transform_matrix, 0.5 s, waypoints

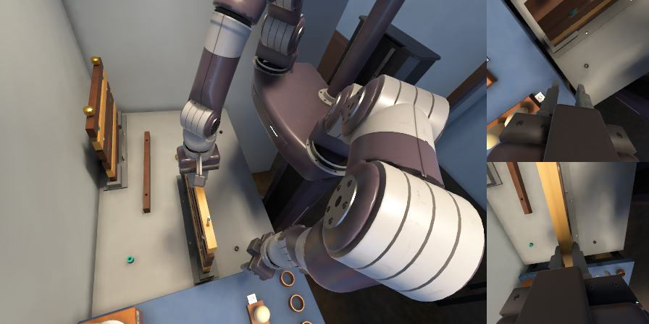R 354 96 995, 0 0 -100, -100 0 0, 20. L 247 313 890, 17 -18 -97, -71 -70 0, 35. Base. Camera 433 435 1522, -33 -55 -76, -93 30 19
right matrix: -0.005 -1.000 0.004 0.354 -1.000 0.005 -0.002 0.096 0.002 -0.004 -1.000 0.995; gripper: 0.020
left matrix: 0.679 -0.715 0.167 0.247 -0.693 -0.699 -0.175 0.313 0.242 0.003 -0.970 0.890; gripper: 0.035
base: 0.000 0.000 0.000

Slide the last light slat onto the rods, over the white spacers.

right matrix: -0.005 -1.000 0.005 0.353 -1.000 0.005 0.007 0.095 -0.007 -0.005 -1.000 0.964; gripper: 0.035
left matrix: 0.679 -0.715 0.167 0.246 -0.693 -0.699 -0.175 0.312 0.242 0.003 -0.970 0.890
